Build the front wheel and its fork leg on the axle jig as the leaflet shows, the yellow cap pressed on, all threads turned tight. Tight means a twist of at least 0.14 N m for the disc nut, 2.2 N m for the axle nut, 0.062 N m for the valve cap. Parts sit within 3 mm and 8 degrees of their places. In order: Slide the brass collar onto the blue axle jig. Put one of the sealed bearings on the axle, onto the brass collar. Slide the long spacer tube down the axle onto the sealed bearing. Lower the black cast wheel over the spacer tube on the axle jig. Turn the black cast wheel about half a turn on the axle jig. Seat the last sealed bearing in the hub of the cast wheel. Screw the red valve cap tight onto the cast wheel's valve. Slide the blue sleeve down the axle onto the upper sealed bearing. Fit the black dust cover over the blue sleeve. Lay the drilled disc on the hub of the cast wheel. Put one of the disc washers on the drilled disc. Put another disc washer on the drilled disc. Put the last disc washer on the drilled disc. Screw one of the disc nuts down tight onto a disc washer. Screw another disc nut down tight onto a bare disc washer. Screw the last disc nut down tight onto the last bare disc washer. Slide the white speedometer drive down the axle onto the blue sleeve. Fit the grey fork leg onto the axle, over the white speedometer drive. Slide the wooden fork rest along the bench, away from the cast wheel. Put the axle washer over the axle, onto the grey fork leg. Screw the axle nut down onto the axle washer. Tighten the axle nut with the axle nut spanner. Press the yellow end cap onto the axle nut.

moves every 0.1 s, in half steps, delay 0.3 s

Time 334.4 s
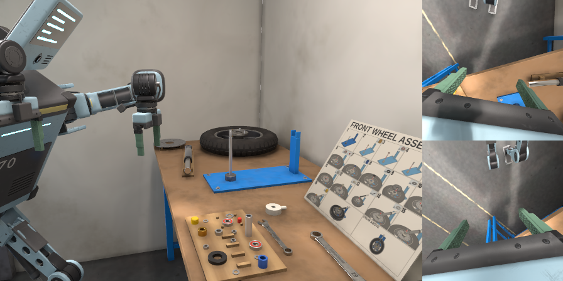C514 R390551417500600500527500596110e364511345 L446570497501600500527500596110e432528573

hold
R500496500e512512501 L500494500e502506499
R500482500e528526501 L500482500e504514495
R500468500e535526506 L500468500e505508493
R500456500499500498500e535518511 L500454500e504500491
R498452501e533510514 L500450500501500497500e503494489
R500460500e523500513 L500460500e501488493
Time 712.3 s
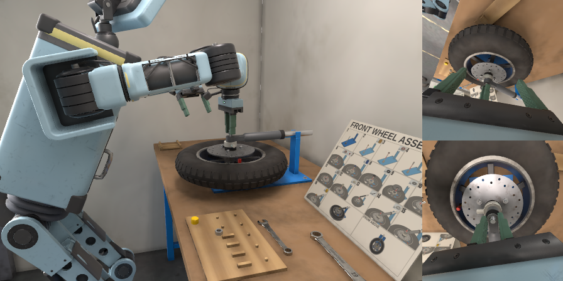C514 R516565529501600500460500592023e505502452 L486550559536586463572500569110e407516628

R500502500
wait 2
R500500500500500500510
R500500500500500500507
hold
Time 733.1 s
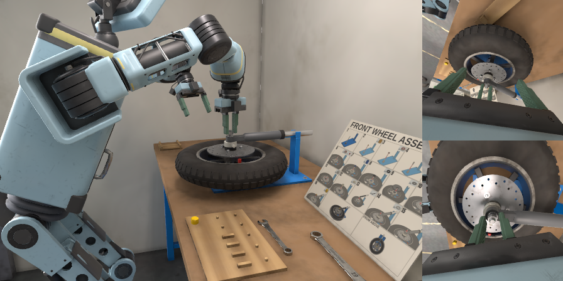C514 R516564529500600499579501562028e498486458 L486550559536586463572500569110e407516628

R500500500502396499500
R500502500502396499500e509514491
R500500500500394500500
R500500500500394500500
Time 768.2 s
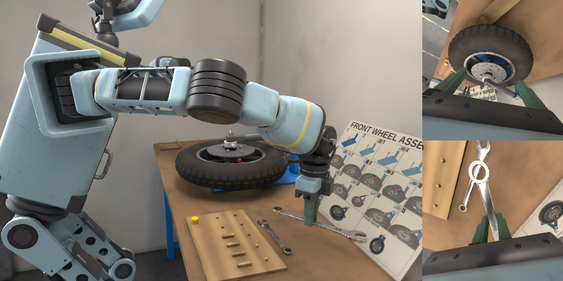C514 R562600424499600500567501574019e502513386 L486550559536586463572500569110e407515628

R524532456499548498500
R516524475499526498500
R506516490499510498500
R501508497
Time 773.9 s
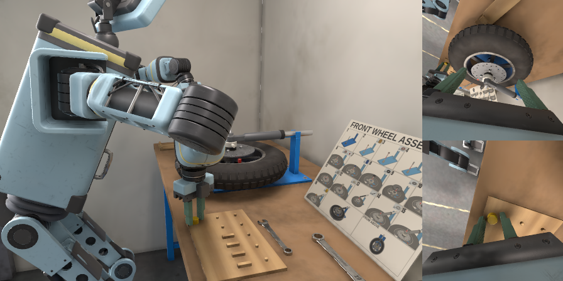C514 R486609447499600500569501572026e496524377 L486550559536586463572500569110e407515628

hold
R503488505
R505474513
R512458532
R519446549
R525438564
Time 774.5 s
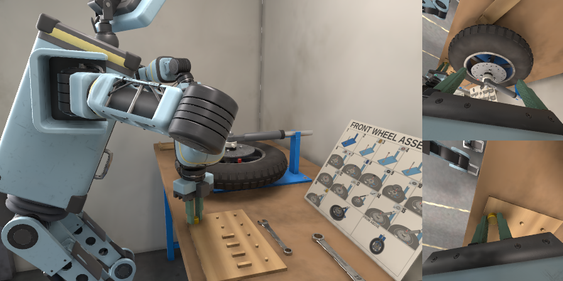C514 R486608448499600500569501572021e497523377 L486550559536586463572500569110e407515628

R527436572e535462565
R528434574e531458567
R528436574e526462566
R529438575
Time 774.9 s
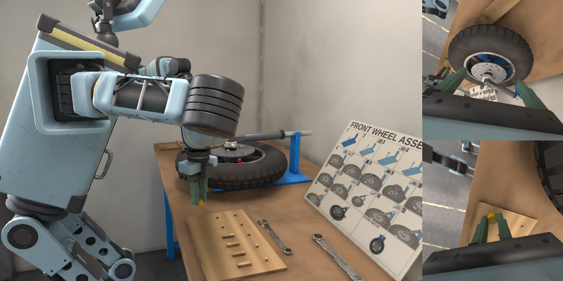C514 R490597458499600500569501572021e502518385 L486550559536586463572500569110e407515628

R530440577
R529444580
R532450581
R533452582
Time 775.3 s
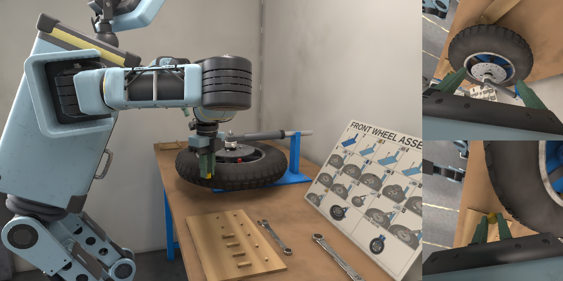C514 R496583474499600499569501572021e508510400 L486550559535586463572500569110e407515628

R532452585e505478577
R532454585e500478577
R533454582e496480577
R533452582e491480577
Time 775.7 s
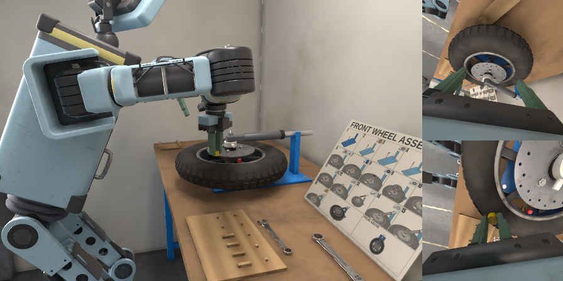C514 R502571492499600499569501572021e510505416 L486550559536586463572500569110e407515628

R533454582e487484582
R530456582e482486582
R528458574e480488577
R522470554e482492555
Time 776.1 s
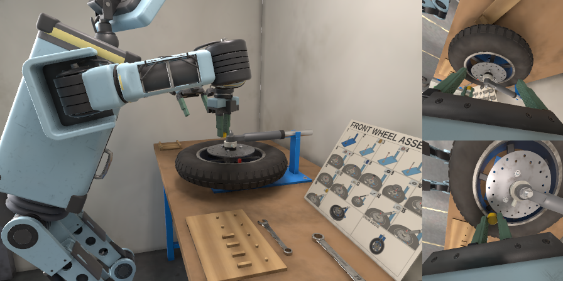C514 R509560511499600499569501572021e509500434 L486550559536586463572500569110e407515628

R514480535e486492537
R508490516
hold
hold
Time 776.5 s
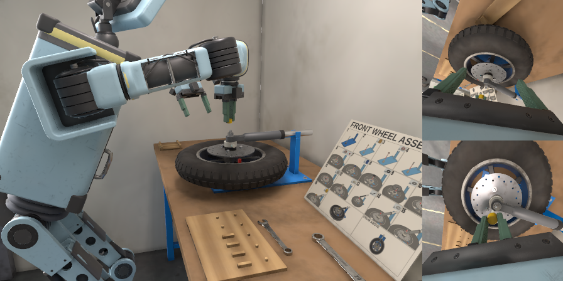C514 R515552527499600499569501572021e505498450 L486550559535586463572500569110e407515628

R500500500
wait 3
R500508500
R500518500
R500530500
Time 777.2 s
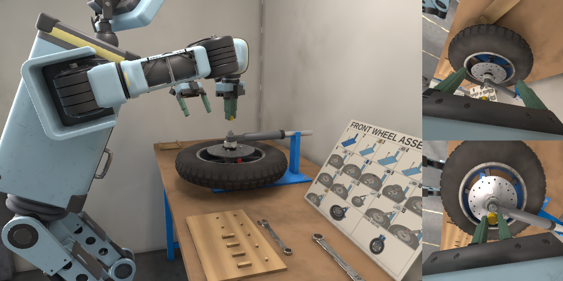C514 R516550529499600500569501572021e504497453 L486550559536586463572500569110e407515628

R500536500
R499534498
R499526498
R500520500
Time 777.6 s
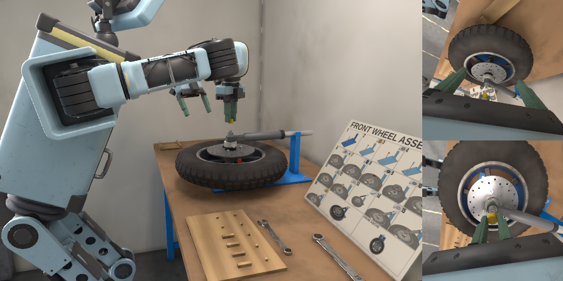C514 R516554529499600499569501572021e504499453 L486550559536586463572500569110e407515628

R500518500
R500516500
R500514500
R500520500
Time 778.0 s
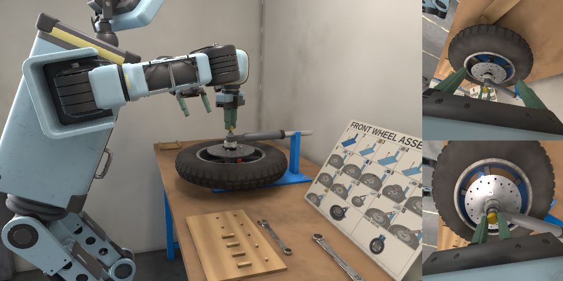C514 R516560529499600500569501572021e505503452 L486550559536586463572500569110e407515628

R500526500
R500528500
R500530500
hold
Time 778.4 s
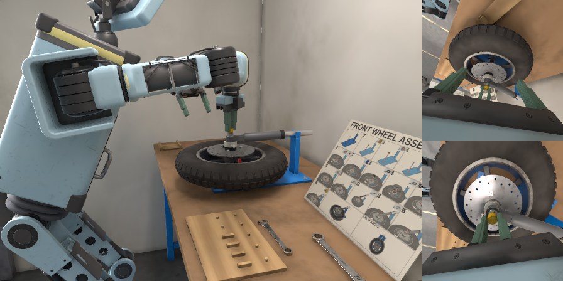C514 R516561529500600500569500572021e505504452 L486550559536586463572500569110e407515628

hold
hold
R500520500
R500516500
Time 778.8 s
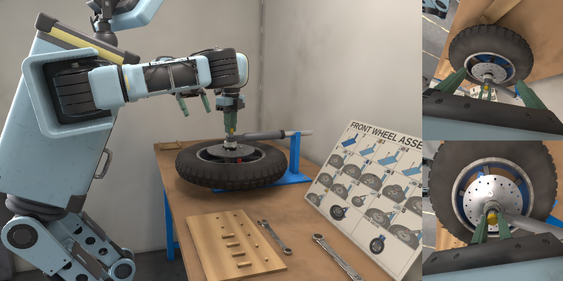C514 R516563529500600500569500572021e505504452 L486550559536586463572500569110e407515628

R500510500
R500504500
R500500500
R500498500
R500496500
hold
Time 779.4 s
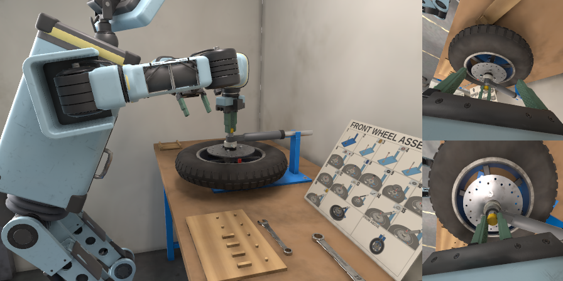C514 R516563529499600500569500572021e505505452 L486550559536586463572500569110e407515628

hold
R500496500500500500513
hold
hold
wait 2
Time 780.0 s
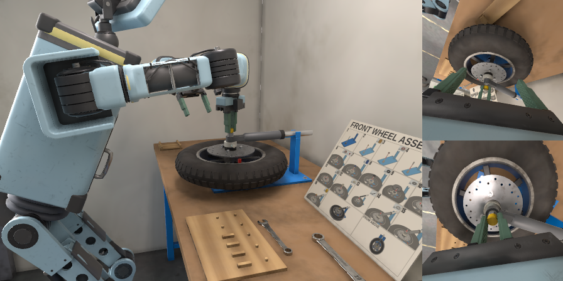C514 R516562529500600500569500572029e505504452 L486550559536586463572500569110e407515628

hold
R500492500
R499478498500500500503e498482501
R498460496e497472499
R494446494500500500508e497470495
R485438485e499466485
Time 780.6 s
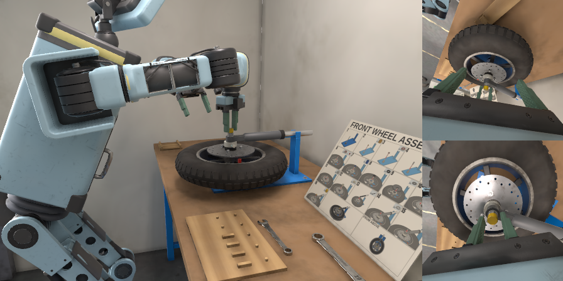C514 R516561529499600500569501572034e505504452 L486550559536586463572500569110e407515628

R477438474500500500511e501464472
R473438467e503466467
R472446465499500503504e500468466
R477460474
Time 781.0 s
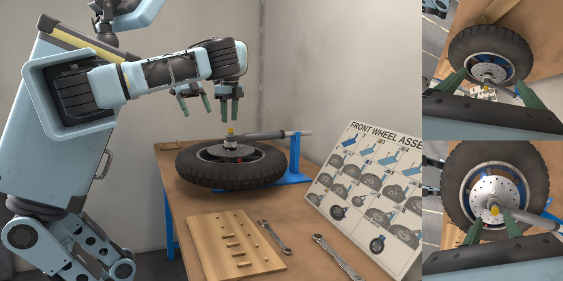C514 R514550527500600500569501572045e505497450 L486550559536586463572500569110e407515628

R485476485500500500500
R494486494
R498496496
hold
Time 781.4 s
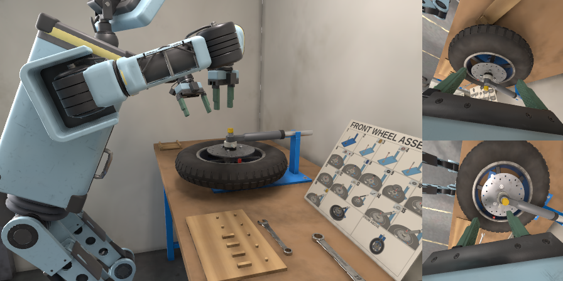C514 R508539520499600499569501572060e505490443 L486550559535586463572500569110e407515628

hold
hold
hold
hold
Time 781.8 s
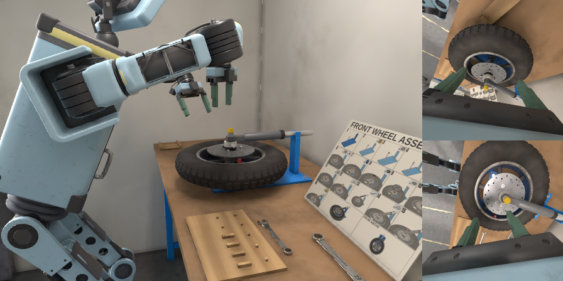C514 R508537519500600500569500572060e505489442 L486550559536586463572500569110e407515628

hold
hold
hold
hold
